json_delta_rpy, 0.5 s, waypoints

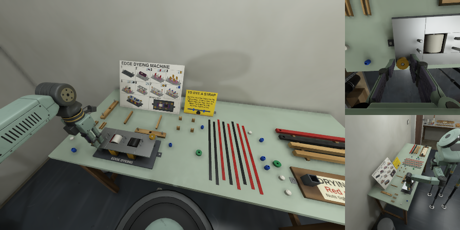R 593 288 97, 0 0 -100, -39 -92 0, 37. Base. Camera 237 -12 553, 71 -11 -70, -15 -99 0

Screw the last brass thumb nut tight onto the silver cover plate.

{"arm": {"position": {"x": -0.5, "y": 0.0, "z": -0.2}, "rotation": {"roll": 0.0, "pitch": 0.0, "yaw": 63.0}}, "base": {"forward": 0.0, "left": -0.1, "turn_left": 0.0}}
